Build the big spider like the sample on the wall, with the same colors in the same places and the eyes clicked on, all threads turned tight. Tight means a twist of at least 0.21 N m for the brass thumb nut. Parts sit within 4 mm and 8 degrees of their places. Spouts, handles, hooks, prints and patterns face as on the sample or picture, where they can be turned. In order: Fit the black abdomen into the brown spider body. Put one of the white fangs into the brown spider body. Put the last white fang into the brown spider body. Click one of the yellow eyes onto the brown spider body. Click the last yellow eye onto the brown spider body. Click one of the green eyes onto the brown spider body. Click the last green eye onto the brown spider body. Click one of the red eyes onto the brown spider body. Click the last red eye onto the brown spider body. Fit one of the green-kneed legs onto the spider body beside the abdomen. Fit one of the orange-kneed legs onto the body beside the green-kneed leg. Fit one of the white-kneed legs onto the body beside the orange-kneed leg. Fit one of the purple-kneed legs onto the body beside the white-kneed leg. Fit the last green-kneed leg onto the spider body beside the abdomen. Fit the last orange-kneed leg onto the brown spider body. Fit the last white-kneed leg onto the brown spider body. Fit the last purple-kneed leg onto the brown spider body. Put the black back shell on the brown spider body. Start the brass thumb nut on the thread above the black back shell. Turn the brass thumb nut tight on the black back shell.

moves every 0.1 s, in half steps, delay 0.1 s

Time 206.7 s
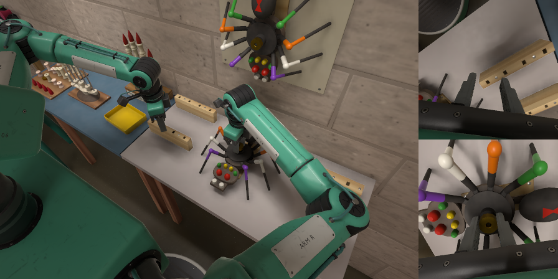C550 R511678387500600500559500580027e557639308 L446663403500600500478500597040e357586420

R500498497500500500512
hold
R500498497500498500500
R502498497500466500500
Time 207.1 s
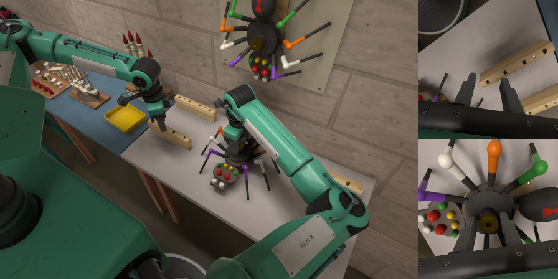C550 R511678387500600500559500580039e557639308 L446663403500600500477500597040e357586420

R503498495500420500500
R503498495501392498500
R502498497501384498500
R501498498500382500500
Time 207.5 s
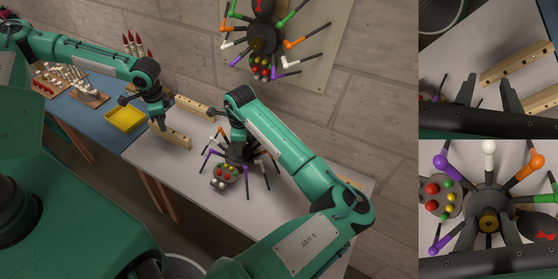C550 R512678387501600500504500600039e559636308 L446663403500600500477500597040e357586420

R500498497500382500500
R500498497500380500500
R500498497500380500500
R498498499500380500500
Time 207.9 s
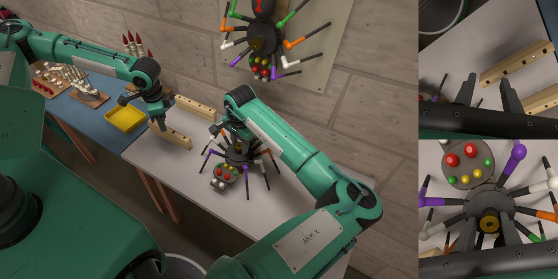C550 R512679387501600500426501567039e560631308 L446663403500600500477500597040e357586420

R498498499500380500500
R500498497500380500500
R501498498500382500500
R501498498500382500500
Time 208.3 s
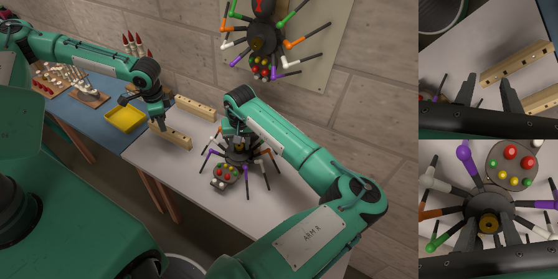C550 R512678387501600500401501486039e561627308 L446663403500600500477500597040e357586420

R500498497500380500500
R500498497500382500500
R500498497500380500500
R501498498500382500500
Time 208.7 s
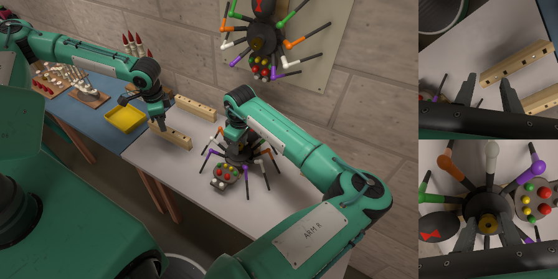C550 R512678387500600500448500415039e562623308 L446663403500600500477500597040e357586420

R501498498500382500500
R500498497500380500500
R500498497500382500500
R498498499500382500500
